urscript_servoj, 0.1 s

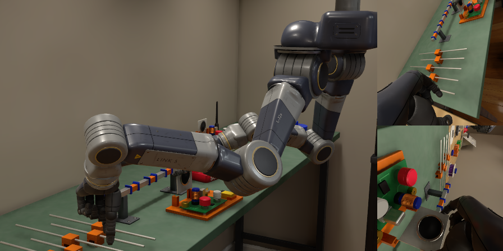R joints 31 22 -89 106 -8 -48 -34, 458 77 111, 83 -6 -56, 7 100 0, 50, tips 16 2 124, 15 90 126, 6 45 63, -10 43 56, -22 42 50. L joints 84 61 -36 50 69 -107 -92, 332 611 136, 0 0 -100, -71 71 0, 23, tips 16 -20 125, 16 -74 126, 6 -43 74, -10 -41 66, -21 -39 59. Torso joints 623. Base. Camera -262 1385 533, 47 -86 -19, -88 -48 1
servoj([0.5452, 0.3828, -1.5471, 1.8422, -0.1427, -0.8392, -0.5960]) # right
rq_move(122) # right
set_thumb([0.016, 0.002, 0.124]) # right
set_index([0.015, 0.090, 0.126]) # right
set_middle([0.006, 0.045, 0.063]) # right
set_ring([-0.010, 0.043, 0.056]) # right
set_little([-0.022, 0.042, 0.050]) # right
servoj([1.4680, 1.0582, -0.6260, 0.8674, 1.2113, -1.8722, -1.6018]) # left
rq_move(194) # left
set_thumb([0.016, -0.020, 0.125]) # left
set_index([0.016, -0.074, 0.126]) # left
set_middle([0.006, -0.043, 0.074]) # left
set_ring([-0.010, -0.041, 0.066]) # left
set_little([-0.021, -0.039, 0.059]) # left
set_torso([0.623])
set_base([0.000, 0.000, 0.0000])

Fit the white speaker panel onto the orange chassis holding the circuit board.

servoj([0.5727, 0.3661, -1.5710, 1.8349, -0.1791, -0.8091, -0.6005]) # right
rq_move(163) # right
set_thumb([0.017, 0.033, 0.121]) # right
set_index([0.017, 0.060, 0.123]) # right
set_ring([-0.011, 0.044, 0.055]) # right
servoj([1.4684, 1.0583, -0.6259, 0.8684, 1.2113, -1.8726, -1.6014]) # left
set_thumb([0.015, -0.020, 0.124]) # left
set_index([0.016, -0.073, 0.126]) # left
set_ring([-0.010, -0.041, 0.065]) # left
set_base([0.000, 0.000, 0.0001])
